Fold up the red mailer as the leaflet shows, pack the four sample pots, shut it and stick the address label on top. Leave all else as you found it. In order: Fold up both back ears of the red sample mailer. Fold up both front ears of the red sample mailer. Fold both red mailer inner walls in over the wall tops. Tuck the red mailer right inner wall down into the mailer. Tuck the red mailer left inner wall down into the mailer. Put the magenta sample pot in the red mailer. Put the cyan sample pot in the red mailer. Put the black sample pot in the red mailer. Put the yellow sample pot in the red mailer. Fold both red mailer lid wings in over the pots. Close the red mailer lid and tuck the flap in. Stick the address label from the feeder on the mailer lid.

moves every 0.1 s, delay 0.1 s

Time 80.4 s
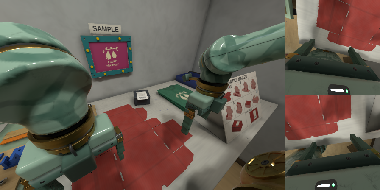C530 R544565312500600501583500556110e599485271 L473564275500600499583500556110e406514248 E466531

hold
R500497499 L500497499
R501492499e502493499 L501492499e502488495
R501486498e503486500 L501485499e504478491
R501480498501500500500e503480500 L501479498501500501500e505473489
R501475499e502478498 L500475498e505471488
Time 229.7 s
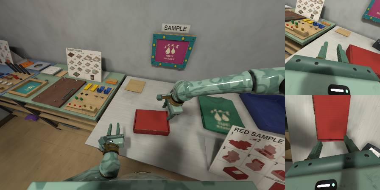C547 R535626332485598511485486598070e601539299 L458631317486521597599500514030e400609233 E500547

hold
hold
hold
hold
R501500501501501500494
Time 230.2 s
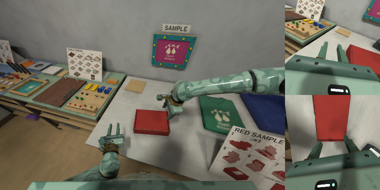C547 R535626332485598511485486598070e601539299 L458631317486521597599500514030e400609233 E500547

R509504512508504501500
R518509526517508501489
R527513538525513501500
R534515546530516502490
R536515549532517502500
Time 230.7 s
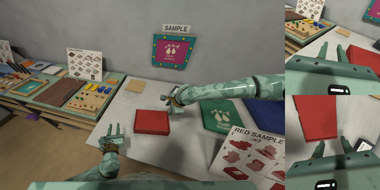C547 R546631348488588546503454589043e608547294 L458631317486521597599500514030e400609234 E500547

R537513549533517502489
R539513549534518502500
R538512546533517502494
R531509535527513502500e490537493
R521506523520509501500e489525497
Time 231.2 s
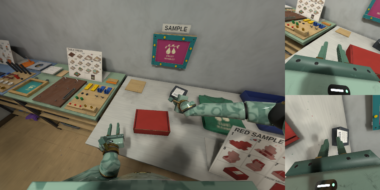C547 R564638371505553585524417550026e607569287 L458631317486521597599500514030e400609234 E500547

R512502512512506500500
R504500504
hold
hold
R500500500
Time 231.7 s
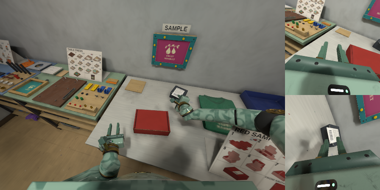C547 R568639375511540591527411536026e605573287 L458631317486521597599500514030e400609233 E500547

hold
R501501501502500500500
R503510508507499496500
R505520516512499492500
R505524520514499490500
R503520520513500490500
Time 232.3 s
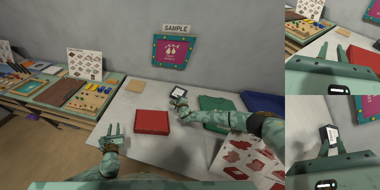C547 R570646382513525596518404523026e596582288 L458631316486521597599500514030e400609233 E500547

R502513518509500493500
R502507516505500496497
R503502512
R502501507
R501500504
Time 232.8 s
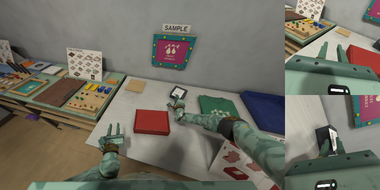C547 R571650389514515598511402514023e583589290 L458631317486521597599500514030e400609233 E500547

hold
hold
R500499500501500500478
hold
R500500500
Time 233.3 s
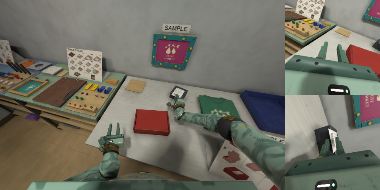C547 R571649390514514598510401513000e583589290 L458631317486521597599500514030e400609234 E500547

hold
hold
hold
R500487499 L511499506496507505497
R497473496e529479502 L524499512491515510493
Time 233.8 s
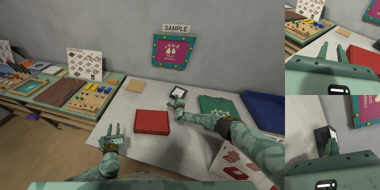C547 R572647390514514598510401513000e585587290 L460631317490523597599503510027e400609235 E500547

R485470481500496501500e535478498 L534498517487521514500
R473475465500492500500e534484491 L540498519484525517496
R466485457500489500500 L543498520483528518500e502489551
R464493455501488500500 L543499520483528518495e507486555
R463497454501488500500 L543499519482528518500e513483558
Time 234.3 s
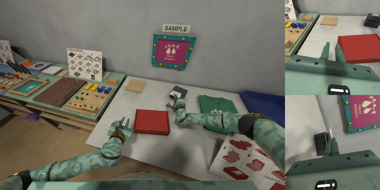C547 R557637372500515599508402515000e600581286 L481630328521550584587529461014e401605259 E500547

R463497453501489500500 L542498518482528518496e519479560
R462497451501489500500 L541497518482528519500
R462497451501488500500 L540498518482529519500
R462497452501488500500e502506493 L539497518482529519500
R463498452500488501500e499507495 L538496518482528518490
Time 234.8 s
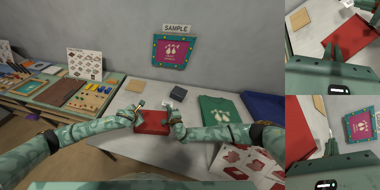C547 R537636347480515597505401516000e604584281 L503630338533582547541532415010e416591290 E500547

R462497451500488501500e497508495 L537495517482527518500
R463497452501489500500e494510495 L535494516483526518500
R471498461501491500500 L528494512487522514500
R480498474500493500500 L519495508491515510500
R488499485 L509497504495508505500
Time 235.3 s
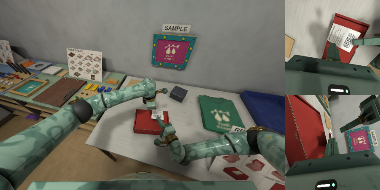C547 R520636325463515592502401517000e601588278 L520628345520597511493512401000e446574304 E500547

R495499494 L503499501498503502500
R498499498501499500500
hold
R500500500
hold
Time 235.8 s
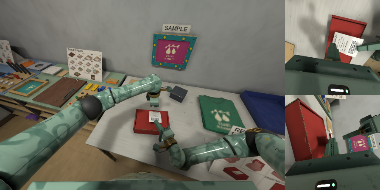C547 R519636324461515591502401516000e601589278 L521628345518598509490510401000e449573304 E500547

hold
hold
R501510499499500500500 L501507497
R501520498499499501500 L503517495
R500522499 L502528495
R500519501e491506501 L500535496
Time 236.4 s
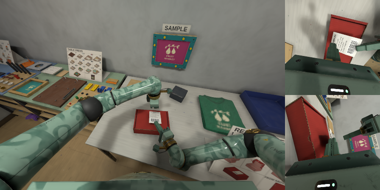C547 R519642324460515591502401517000e599591277 L522635344518598508491510401000e450576302 E500547

R499513501 L500537497
R500507501 L500533498
R500504500 L500524498
L500515499
L499509500
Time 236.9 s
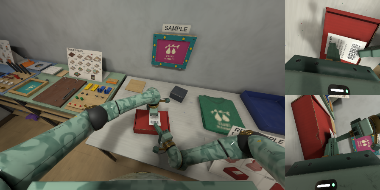C547 R519647324460515591502402517000e597593277 L522650343518598508491510401000e454582298 E500547

L499506500
R500499499499500500500
R500499499500500500512
hold
hold
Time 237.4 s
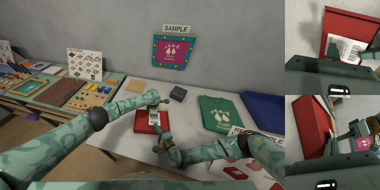C547 R519646324461515591502402517012e597593278 L522650343518598509491511401000e454582298 E500547

hold
R501499498
R504498491
R508496483499500500500 L499503500500500500514
R513492473497500500500 L499493498
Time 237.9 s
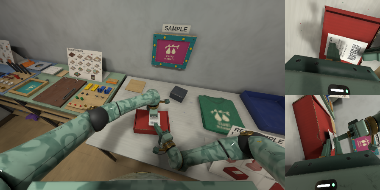C547 R521646320460516590502402518012e599593276 L522650343518598509491511401001e454582298 E500547

R515489467494500501504e522492488 L499482493499500500527
R512484471492500501500 L498476481496500500500
R509481479491500501500 L497480469493500500500
R505488489494500501500 L497495470
R501496497 L498510477497500500500
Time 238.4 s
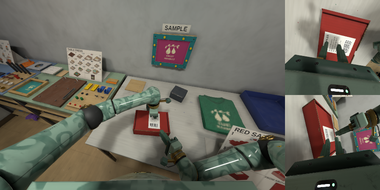C547 R526638307460527588503405531016e610587271 L521642334518598503491505401028e446583299 E500547

L499518486
L499520494
L500517498
L500511499
L500506499
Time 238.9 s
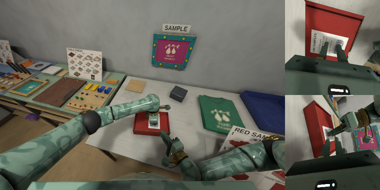C547 R526638307460527588503405531016e609587271 L521650329518598502491503400028e446587296 E500547

L500507499
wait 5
R501500501
hold
hold
hold
R512494499500500500507 L499492499
